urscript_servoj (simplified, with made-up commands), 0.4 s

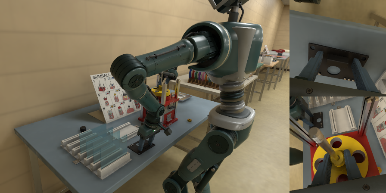R joints 67 44 -86 119 -98 47 -19, 364 -4 943, 1 67 -74, 100 -1 1, 25. L joints 57 71 -123 127 16 -51 87, 229 291 739, 21 -1 -98, 6 100 0, 58. Torso joints 435. Base. Camera -232 909 1255, 58 -74 -33, -77 -63 6
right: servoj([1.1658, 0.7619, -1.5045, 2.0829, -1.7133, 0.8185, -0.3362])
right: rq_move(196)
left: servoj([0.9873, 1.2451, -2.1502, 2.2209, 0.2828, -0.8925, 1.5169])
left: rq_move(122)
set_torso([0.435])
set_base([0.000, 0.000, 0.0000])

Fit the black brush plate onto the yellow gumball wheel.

right: servoj([1.1224, 0.7521, -1.5249, 2.0479, -1.7466, 0.7855, -0.3661])
right: rq_move(255)
left: servoj([0.9874, 1.2446, -2.1502, 2.2198, 0.2834, -0.8920, 1.5168])
